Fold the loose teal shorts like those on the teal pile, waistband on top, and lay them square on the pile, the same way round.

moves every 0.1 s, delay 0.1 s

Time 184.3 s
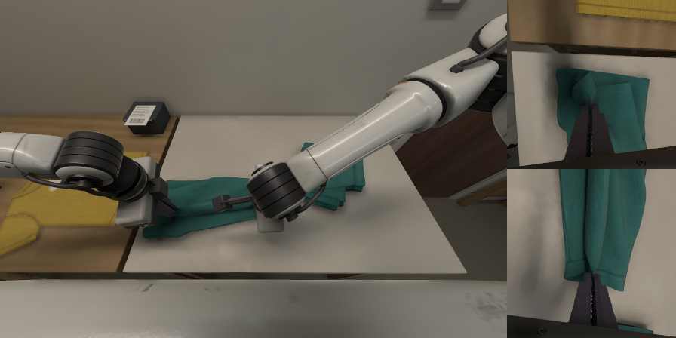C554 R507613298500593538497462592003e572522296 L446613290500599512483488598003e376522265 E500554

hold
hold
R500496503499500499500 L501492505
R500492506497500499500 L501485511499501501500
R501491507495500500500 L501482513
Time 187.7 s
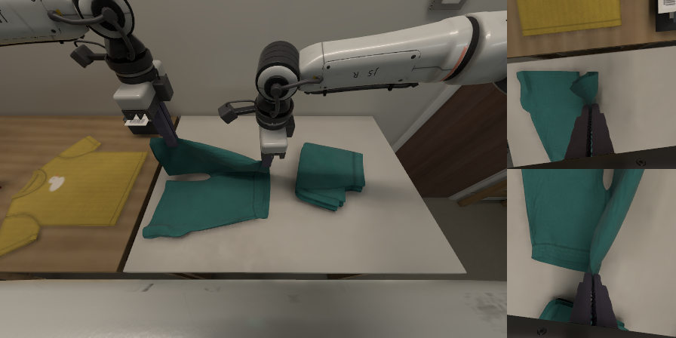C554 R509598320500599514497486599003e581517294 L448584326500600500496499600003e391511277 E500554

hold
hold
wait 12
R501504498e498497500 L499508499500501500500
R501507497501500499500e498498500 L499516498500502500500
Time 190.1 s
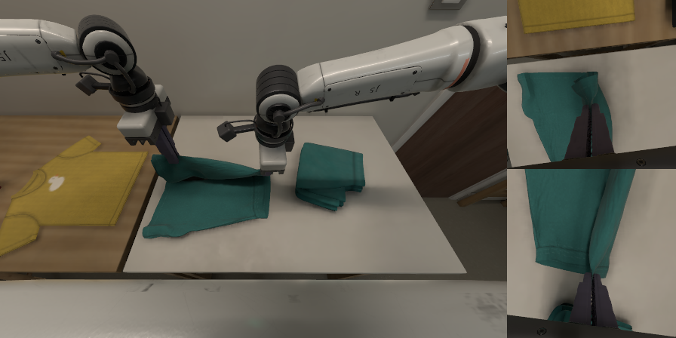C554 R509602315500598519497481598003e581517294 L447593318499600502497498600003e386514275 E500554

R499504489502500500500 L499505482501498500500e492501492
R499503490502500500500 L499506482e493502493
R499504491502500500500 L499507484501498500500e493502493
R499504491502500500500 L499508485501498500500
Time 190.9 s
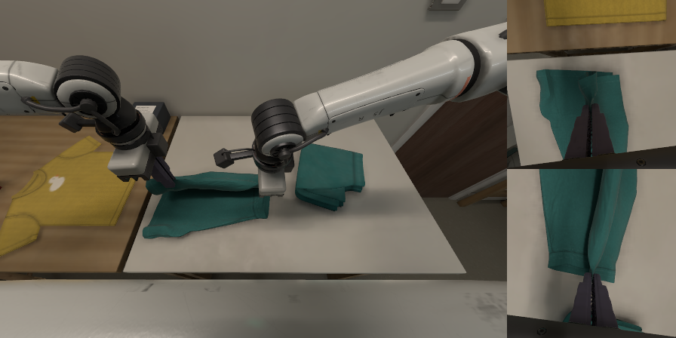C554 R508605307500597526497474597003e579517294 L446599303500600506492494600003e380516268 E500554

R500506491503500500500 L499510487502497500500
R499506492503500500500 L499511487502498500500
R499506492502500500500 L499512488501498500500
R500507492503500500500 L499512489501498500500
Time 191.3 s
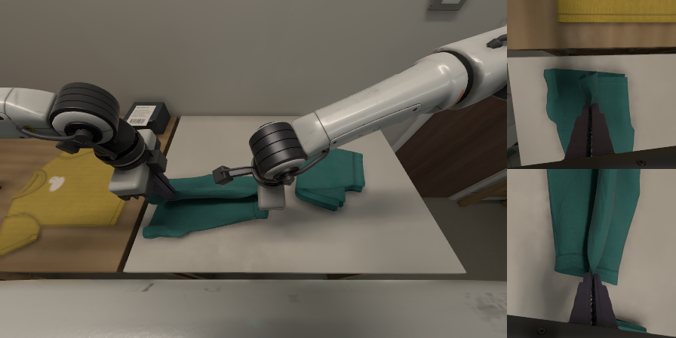C554 R508608303500595531497470595003e577518295 L446604297500600508488492599003e378518266 E500554

R500508494504500500500 L499512489502497500500
R499509494503500500500 L499513489502497500500
R499510494503500499500 L499515490502498499500
R500509494503500500500 L499514492502498499500e499504498
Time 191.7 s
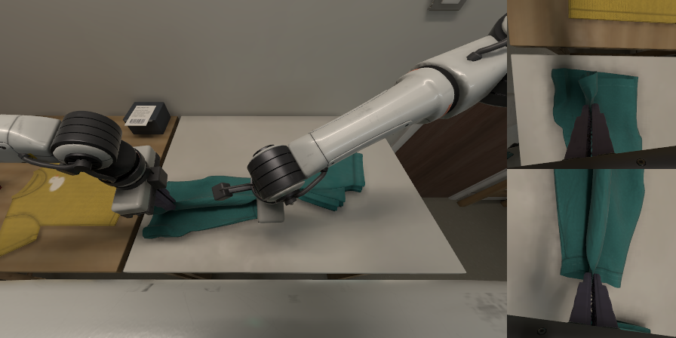C554 R508611300500594535497465594003e574520296 L446609292499599510485490598003e376521265 E500554

R499505496502500500500 L500508494e500500500
Le501499501
L500500500
hold
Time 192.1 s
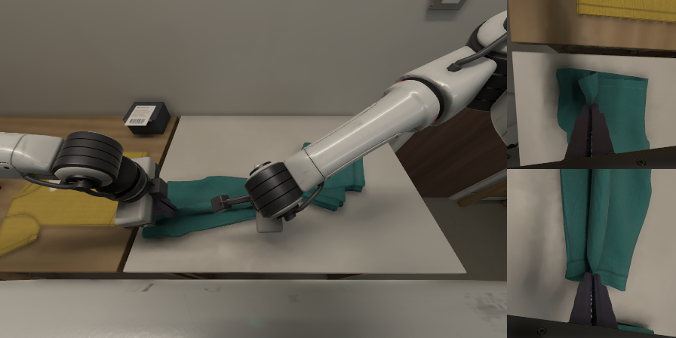C554 R507614298501593537497463593003e571521297 L445613290500599512483488598003e376522265 E500554

hold
R501500500500500500511 L500500500500500500511
hold
R500500500
hold
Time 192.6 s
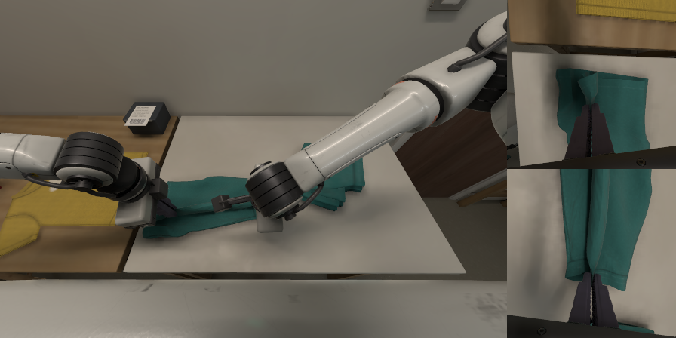C554 R508614298501593537497463593013e572521297 L445613290500599512483488598003e376522265 E500554

hold
hold
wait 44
R500500500500500500512 L500500500500500500512
hold
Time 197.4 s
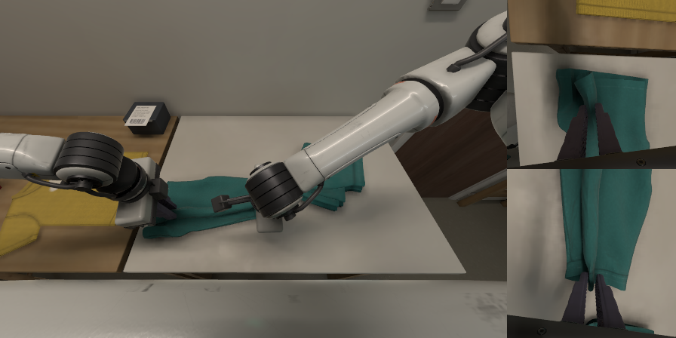C554 R507614298501593537497463593014e572521297 L445613290500599512483488598014e376522265 E500554

hold
hold
hold
hold
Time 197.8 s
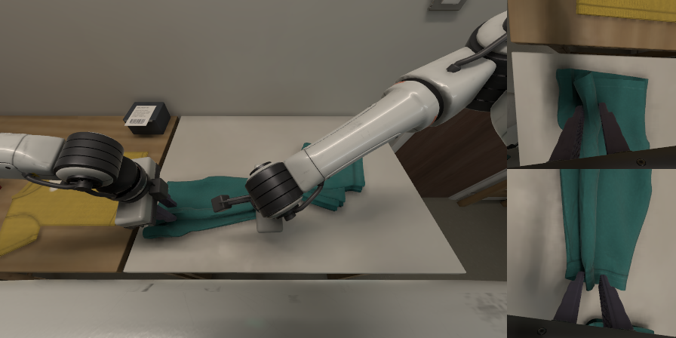C554 R507614298501593537497463593026e572521297 L445613290500599512483488598026e376522265 E500554

hold
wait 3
R499499487497500500485 L499499487496500501486
R498498475494500501496 L499498474492499501500
R498497474493500501500e500498500 L499497473491499500500
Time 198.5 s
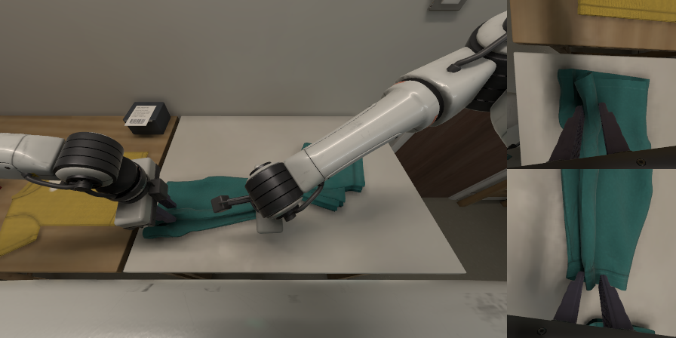C555 R507614296501593536497464593026e571521296 L445613288500600510483490598026e376522265 E500554

R499496478492500500510e499496499 L499497478490500500510
R500493484493501500500 L500492484491502500500
R501489489494502501500 L501486489493504500514
R502483492495503501500 L502480492495505499500
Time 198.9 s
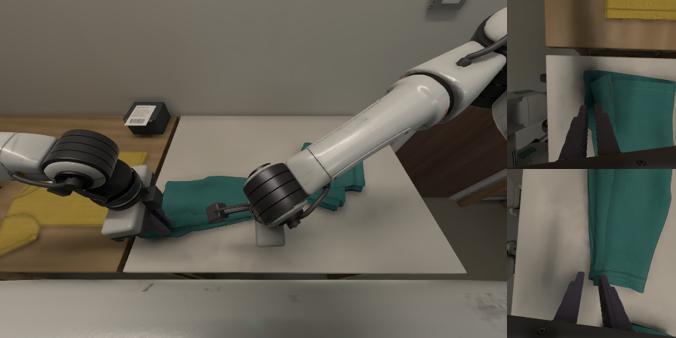C555 R507611287500597526498474597025e572520296 L445611278499600496483503599012e375522263 E500554

R502479494495504501503 L502478495495507499517
R502479497495507501500 L502479498497510500500
R501482501495510501504 L502483500499513500506
R500484504496512501500 L503484503500515499500
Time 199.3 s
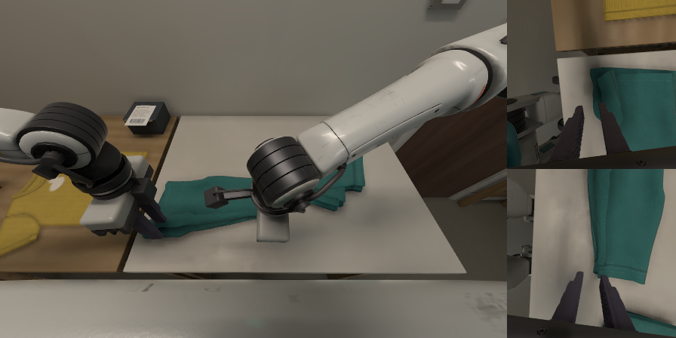C554 R508603284500598518505482598028e576516295 L446602276500600490494510599026e375518263 E500554

R500485508496514501504 L504485505501516498508e504490501
R499486512496515501500 L505486506501516499500
R499487515496515501504 L506487506501516499504
R499488517496515501500 L505488507501516499500
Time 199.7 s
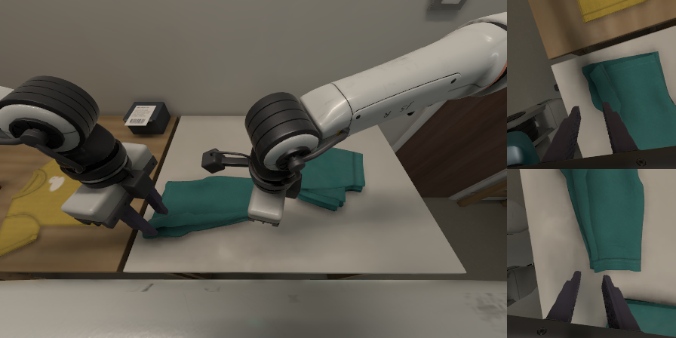C554 R507597287501599512525488596036e579514294 L447595278499600492518508598038e377515263 E500554

R499489519497515501505 L505489508501516499505
R499490519497515501500 L505491507501516498500
R499491519496515502504 L505493506501516498503
R498492518496515502500 L505495505501516499500
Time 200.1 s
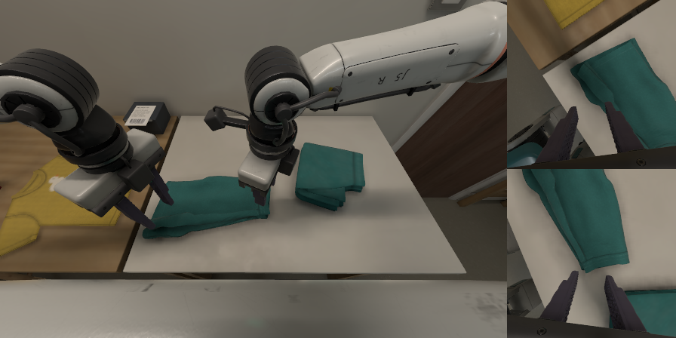C555 R507591296501600505549495587049e581514293 L450590281500600494544506589050e379513265 E500554

R498494516497515501500 L505497503501516500500
R498496514498515500500 L504499502502516500500
R498497513498515500500 L503500502502516500500
R499498512498516500500 L503500502502516500500e504496503
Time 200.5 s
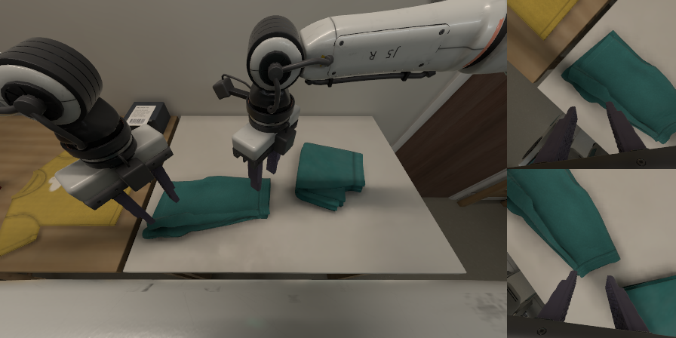C555 R506589302500600500565500576049e580514293 L452589282499600496563504578050e380513267 E500554

R499498511499516499500 L504500502502516500500
R499498511499515499500 L504500502502516500500
R499498511499515499500 L504500501502516500500
R499499511499516499500 L504500501502516500500
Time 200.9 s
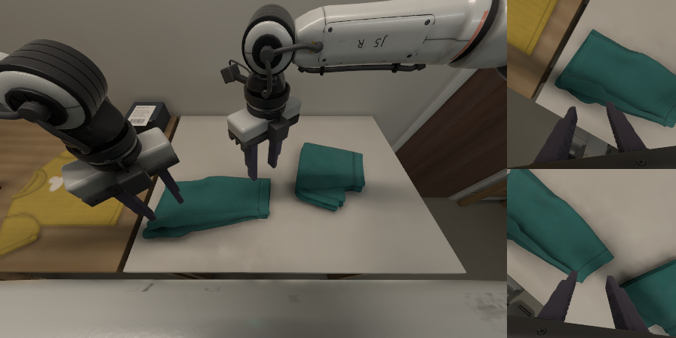C554 R506588307501600498581501558049e578514294 L453589283498600499580502560050e382512269 E500554

R498498511499516500500 L504500501502516500500
R498498511499515500500e495496500 L504500501502516501500
R499499510499515499500 L504500501502516501500
R498499510499515499500 L505500501502516500500
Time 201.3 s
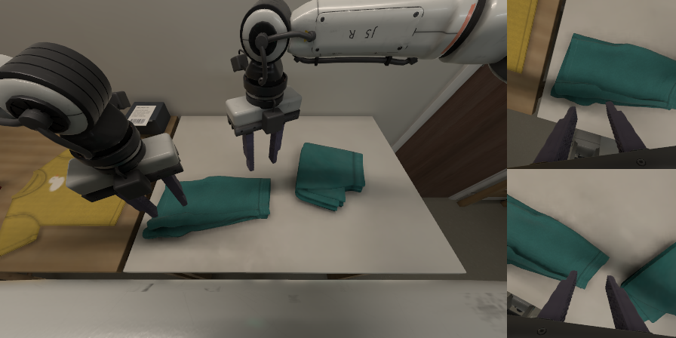C554 R505587312501600495593501537049e576513294 L455589283498600503592501539050e383512270 E500554

R498498510499515499500 L505500500502516500500
R498499509499515500500 L504500499502516500500e503497501
R499499509499516500500 L504500500502516500500
R499499509499516499500 L505500500502516500500
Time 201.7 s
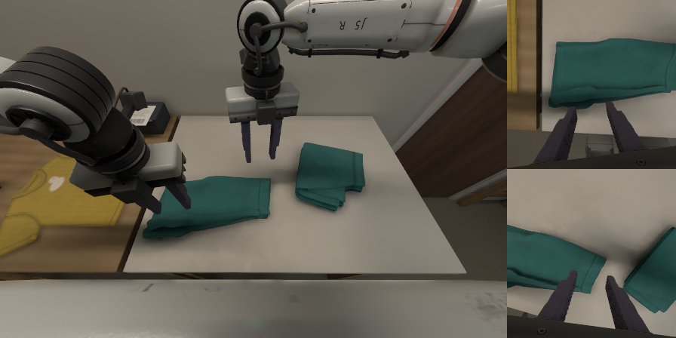C555 R504586317500600493599501512049e574513294 L457589283498600507599501513050e384511271 E500554

R498500508499514499500 L505500499501515500500
R498500504499509500500 L503500499501509500500
L501500500500503500500
R500500500
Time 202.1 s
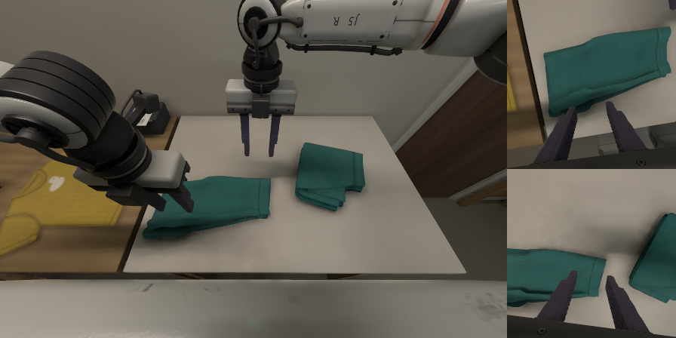C555 R504586319500600491600500495049e572513295 L459589283500600509600501495050e385511272 E500554

L499500500500500500500
hold
L499500501500499500497
L497500504500493500500
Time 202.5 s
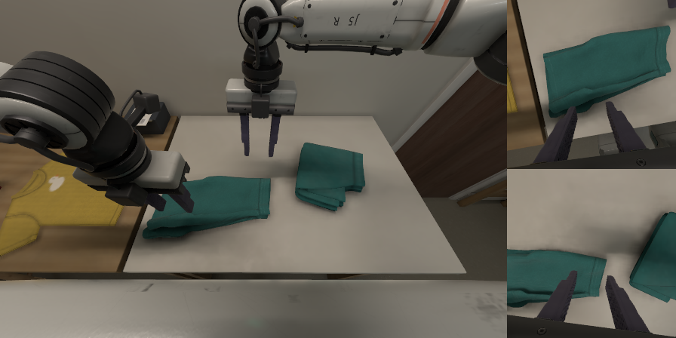C554 R504586319499600491600500494049e572513295 L459589283500600509600501495050e384512272 E500554

L493501508499487500500
L491501510499484500500
L491501510499484500495
L492502509499484500500
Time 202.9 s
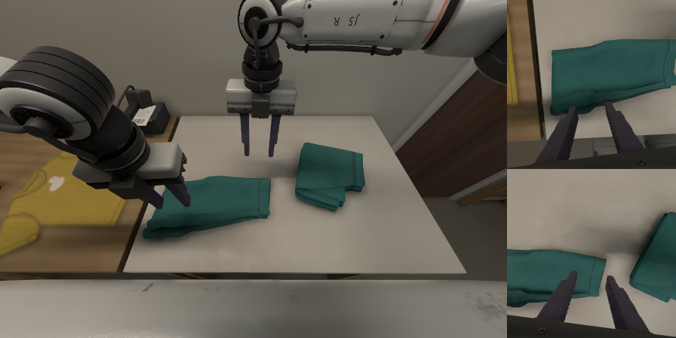C554 R504586319499600491600500494049e573513295 L456589286499600507599501511047e383512271 E500554

L492503509499484500500e498499497
L492503509499484500500
L493502508499484500495
L493503507499484500500
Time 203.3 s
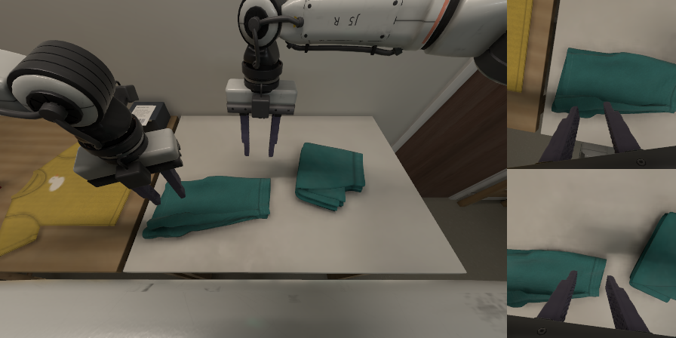C554 R504586319499600491600500495049e572513295 L453590290497600505594501535042e382513270 E500554

L494504507499484500500
L494505507499484500500
L494505507499484500495
L494505507499485500500
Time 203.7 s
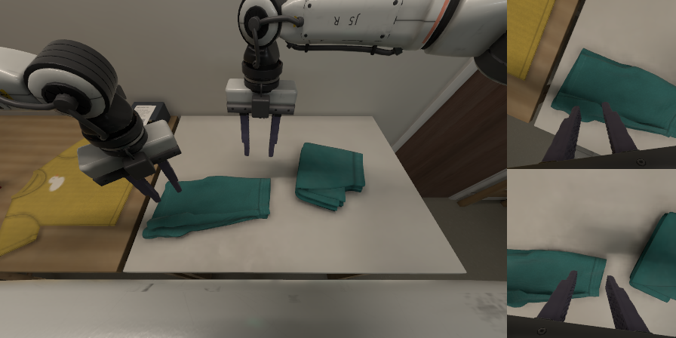C554 R504586319499600491600500495049e572513295 L450592293496600502583502556037e381514269 E500554

L495506506499485500500
L495507506499484500500
L496507506499484500495e501500501
L496507505499484500500
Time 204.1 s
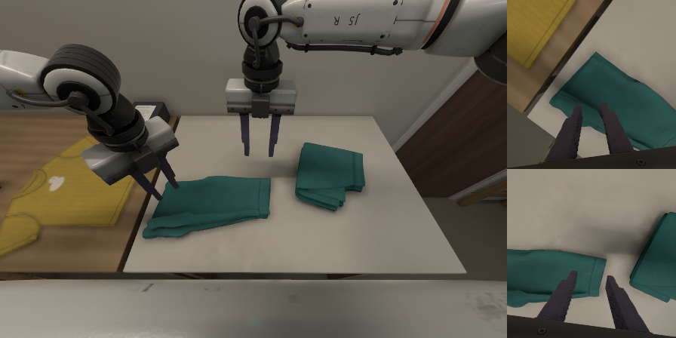C554 R504586319499600491600500495049e572513295 L447595296496600499564503576027e381516270 E500554

L496507504499484500500
L496507504499484500500
L497508504499484500495
L498509503499485500500
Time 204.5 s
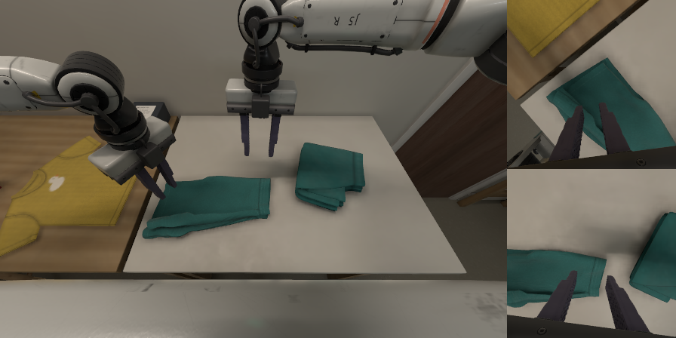C554 R504586319499600491600500495049e573513295 L446598298497600496544505590022e381517270 E500554

L498509503499485500497
L498509503500484500500
L498510502499484500500
L498510502499484499500e500503500
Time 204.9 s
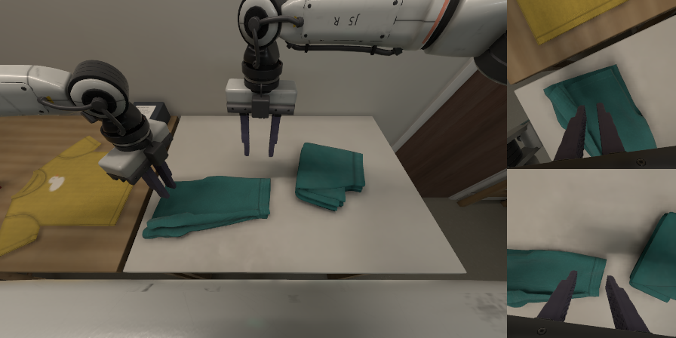C554 R504586319499600491600500495049e572513295 L445601300498600495525506597019e381519270 E500554

L499510502499484499495e500501500
L499510501499484500500
L500511500499485500500
L500513500500488500500
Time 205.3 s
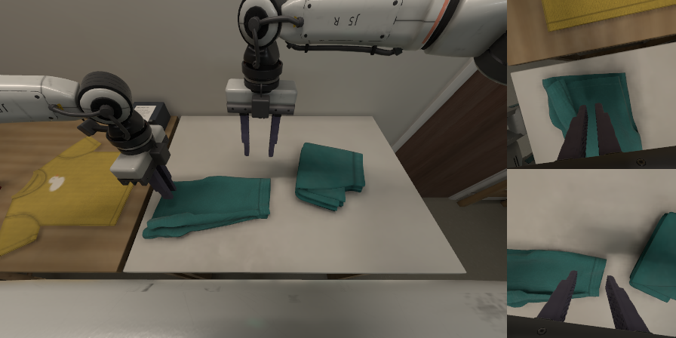C554 R504586319499600491600500495049e572513295 L444607300500600492497508600014e381520271 E500554

L500516500500491500500
L500521500500495500500
L500524500
L500519500
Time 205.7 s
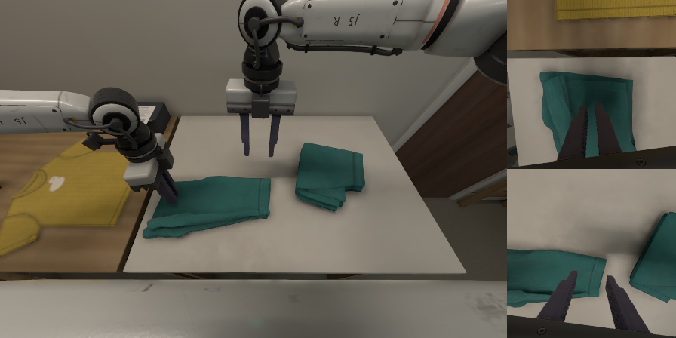C554 R504586319499600491600500495049e572513295 L444613300501600492486508599014e381523271 E500554

L500512500
hold
hold
hold
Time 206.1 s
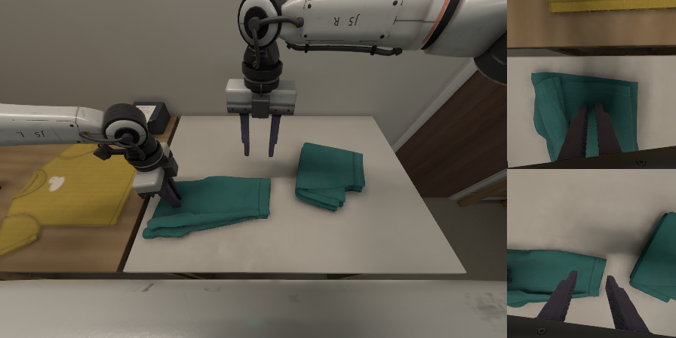C554 R504586319499600491600500495049e572513295 L444619300501600492486508599014e382526273 E500554

L500501501
L500502501
L500502500499500499500
L500501500499500499497
L500500500500500500500
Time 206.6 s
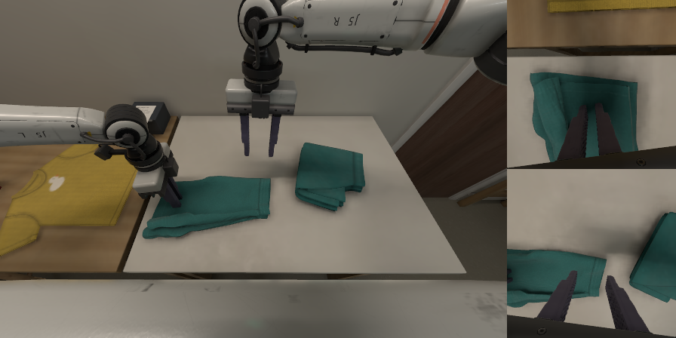C554 R504586319499600491600500495049e572513295 L444620300501600491486509599014e382526273 E500554

hold
L500501500500500500496
hold
L500500500500500500503
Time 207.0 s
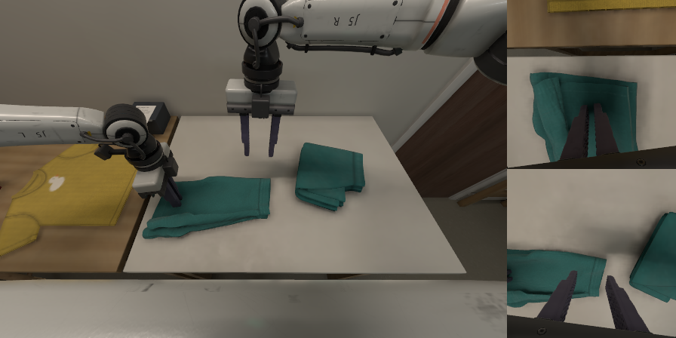C554 R504586319499600491600500495049e572513295 L444620301501600491486509599010e382526273 E500554

hold
hold
hold
L500501499500500500509
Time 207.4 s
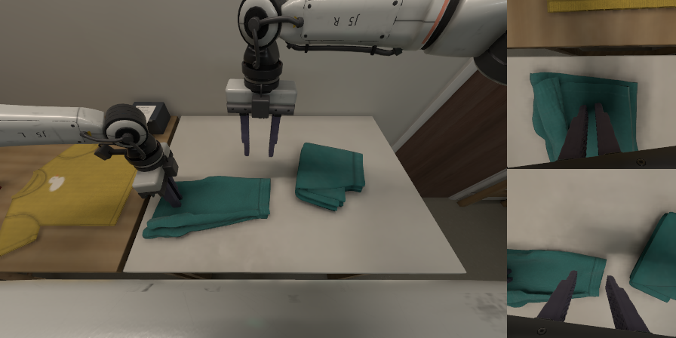C554 R504586319499600491600500495049e572513295 L444620301501600491486509599013e382526273 E500554

L500501499500500500517
L500501497
L501500496500500500509
L501500495
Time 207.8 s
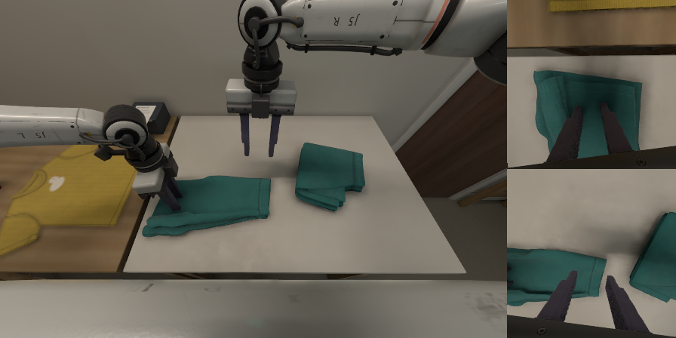C554 R504586319499600491600500495049e572513295 L445620300501600491486509599038e381526272 E500554

L501501495500500500509
L501501495
L500500495500500500508
L500500495
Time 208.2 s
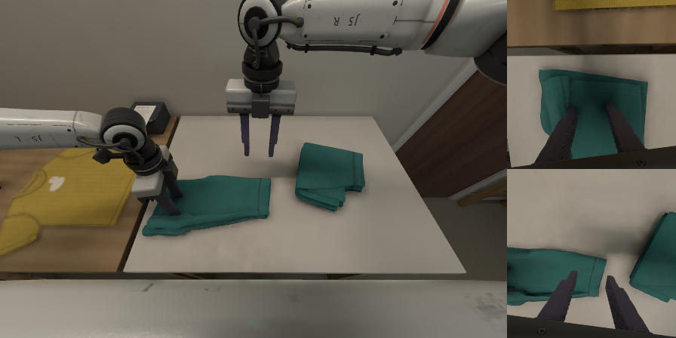C554 R504586319499600491600500495049e572513295 L445620298501600492486508599048e381526272 E500554

L501500495499500500509
L501500494
L501500495500500500509
L500500495
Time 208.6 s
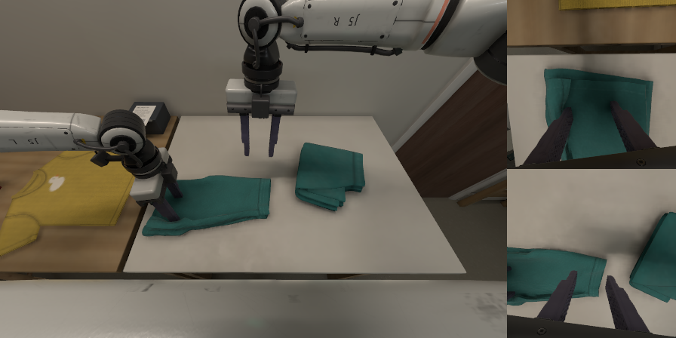C554 R504586319499600491600500495049e572513295 L445619296501600491486509599065e380526271 E500554

L500500495500500500509
L501500495e502497501
L501500495499500500508
L501500495
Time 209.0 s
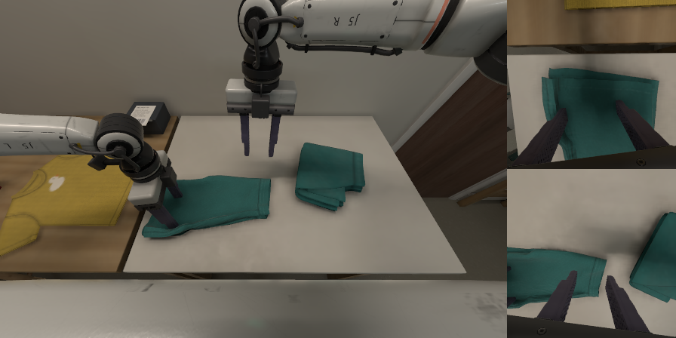C554 R504586319499600491600500495049e572513295 L445619293501600492486508599090e380525271 E500554

L500501495500500500509
L501501495
L501500495
L501500494499500500500
